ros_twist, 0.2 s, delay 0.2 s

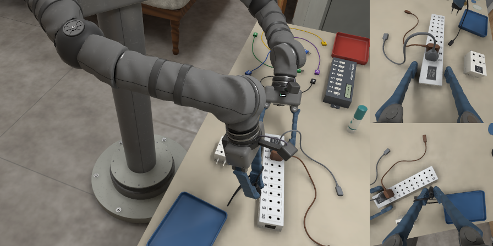R 732 4 105, 24 15 -96, 51 -86 0, 13. L 615 183 21, 54 -48 -69, -67 -74 0, 78. Camera 1015 -341 762, -59 35 -73, 50 86 0

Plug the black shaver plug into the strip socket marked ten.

right_twist: {linear: {x: 0.000, y: 0.000, z: 0.000}, angular: {x: 0.00, y: 0.00, z: 0.00}}
right_gripper: {position: 0.000}
left_twist: {linear: {x: 0.000, y: 0.000, z: 0.000}, angular: {x: 0.00, y: 0.00, z: 0.00}}
left_gripper: {position: 0.037}
